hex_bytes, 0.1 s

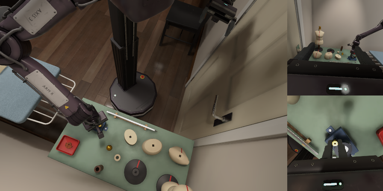R -183 821 162, 0 100 0, -82 0 -58, 14. L 326 402 494, -45 7 -89, -89 -10 44, 110. Base. Camera 886, 7 92 39, 100 -8 0

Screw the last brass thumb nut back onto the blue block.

8008008008007FDA98EA4800800800800800800000800800800
